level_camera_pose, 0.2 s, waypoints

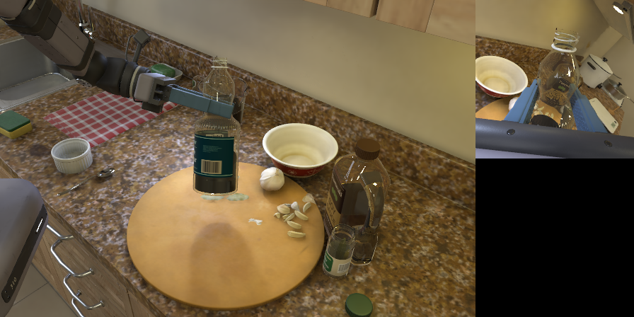R -18 425 708, 96 24 -14, -2 -44 -90, 53. Camera 655, 1 61 79, 100 -1 0
R496606427596524486498456410053

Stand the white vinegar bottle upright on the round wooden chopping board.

R494607418595524478487466407043
